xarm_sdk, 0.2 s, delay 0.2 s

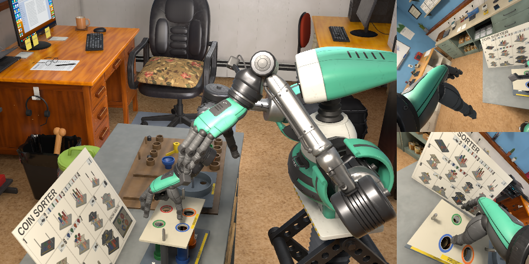R 517 94 171, -1 4 -100, 95 -32 -2, 81, tips 15 1 125, 23 95 127, 6 98 125, -10 40 66, -21 39 60. L 425 331 480, 0 -1 -100, -96 -26 0, 96, tips 15 12 123, 21 -106 124, 4 -106 125, -13 -107 122, -28 -104 102. Base. Camera 548 1185 977, -10 -89 -45, -99 11 1
right.set_servo_cartesian([517.1, 93.7, 171.4, -178.8, -2.1, 71.6])
right.set_gripper_position(715)
right.move_thumb(15.0, 0.6, 125.0)
right.move_index(23.2, 94.8, 127.5)
right.move_middle(6.4, 97.9, 125.4)
right.move_ring(-10.1, 39.7, 66.5)
right.move_little(-21.1, 39.3, 59.8)
left.set_servo_cartesian([424.8, 331.1, 480.2, 180.0, -0.4, -74.8])
left.set_gripper_position(850)
left.move_thumb(15.1, 12.0, 123.1)
left.move_index(21.1, -105.7, 124.2)
left.move_middle(4.0, -106.2, 125.3)
left.move_ring(-12.5, -106.9, 121.5)
left.move_little(-28.1, -104.4, 102.2)
base.move(0.0, 0.0, 0.0)

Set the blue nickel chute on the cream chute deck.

right.set_servo_cartesian([510.9, 17.0, 197.3, -178.8, -2.1, 71.1])
right.set_gripper_position(564)
right.move_thumb(15.0, 8.6, 124.0)
right.move_index(24.2, 86.5, 125.4)
right.move_middle(6.3, 85.7, 125.5)
right.move_ring(-10.1, 39.8, 66.1)
right.move_little(-20.8, 39.3, 59.8)
left.set_servo_cartesian([424.6, 330.6, 480.5, 180.0, -0.4, -74.8])
base.move(0.0, -0.1, 0.0)
